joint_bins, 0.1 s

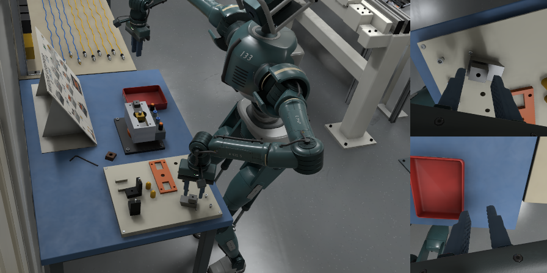R joints 107 74 -99 115 -83 94 -156, 392 -341 164, 1 0 -100, 29 -96 0, 24. L joints 111 75 -125 118 88 -75 105, 371 347 56, 0 0 -100, 89 -46 0, 37. Torso joints 412. Base. Camera 821 1250 1155, -34 -68 -65, -93 34 13

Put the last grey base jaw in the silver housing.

128 128 128 128 128 128 128 55 127 128 128 128 127 129 128 85 128 128 128 128
